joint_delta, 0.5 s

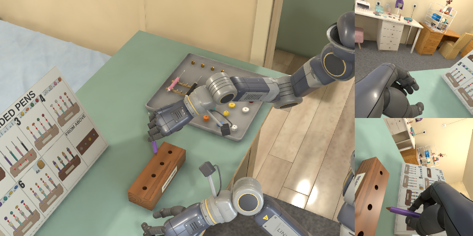R joints 43 36 -68 106 21 -56 -24, 570 -102 135, 61 -17 -78, 54 80 25, 0, tips 15 36 124, 17 57 125, 6 45 63, -10 43 56, -22 41 51. L joints 56 11 -71 121 -22 -70 100, 527 191 160, 73 -37 -57, -45 -89 0, 25, tips 15 -27 124, 21 -66 125, 4 -67 125, -12 -67 122, -27 -69 109. Torso joints 626. Base. Camera 393 808 1111, 9 -71 -70, -99 -12 0

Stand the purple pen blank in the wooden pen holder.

R354572453435412529481501t502515495i501486495m500500500r500500500l501499500 L499501500501501499500501t500500500i500499500m500500500r500500500l500500500 B500500500
